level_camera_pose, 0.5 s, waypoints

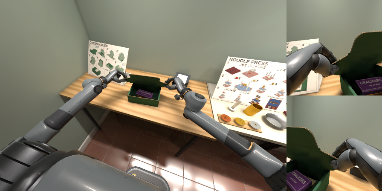R 152 408 479, -55 63 55, 17 -56 81, 0, tips 17 40 123, 24 54 124, 6 53 125, -13 42 57. L -125 406 536, 72 63 30, -17 57 -80, 0, tips 17 -40 122, 24 -54 124, 6 -52 124, -13 -42 57. Head 18 47. Camera 1353, 0 73 68, 100 0 0
R538602370445563555517444581000t500500500i500500500m500500500r500500500 L469602384572563530483557420000t500500500i500500500m500500500r500500500 E500500

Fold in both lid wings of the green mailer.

R538603370448560560534450580000t504529486i499486494m500486491r500499500 L470603384571561534497551414000t503474487i499513494m500513493r500501500
